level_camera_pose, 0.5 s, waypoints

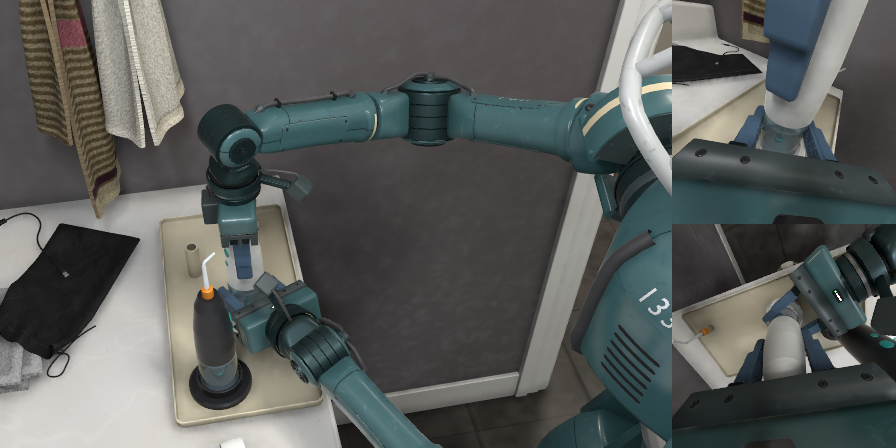R -117 880 813, 2 100 -1, 10 -1 -99, 49. L -122 955 819, -53 29 79, 83 1 56, 51. Base. Camera 1012, 1 71 70, 100 -1 0
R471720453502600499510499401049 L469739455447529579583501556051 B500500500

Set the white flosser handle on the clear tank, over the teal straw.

R470720453501600499419500442046 L469739455447531579583500556045
